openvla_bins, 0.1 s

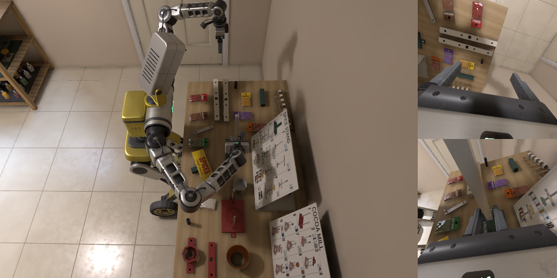R 137 -7 1498, 3 -46 89, 100 -1 -4, 26. L 59 -517 1594, 4 54 84, -2 -84 54, 110. Base. Camera 1402, -4 -54 -84

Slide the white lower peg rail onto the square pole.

128 128 128 128 128 128 61 128 128 128 128 128 128 255 128 128 128
